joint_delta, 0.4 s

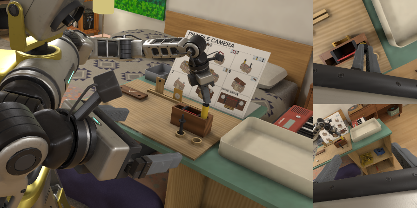R joints -11 61 75 120 -56 90 -6, 291 -366 410, 68 66 -33, 65 -74 -15, 110. L joints 65 55 -54 97 -118 92 45, 530 324 155, 34 8 -94, 21 -98 -1, 7. Torso joints 448. Base. Camera 271 -811 684, 6 89 -44, 100 -3 9

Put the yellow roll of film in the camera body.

L449504484499472442508493 B500500500
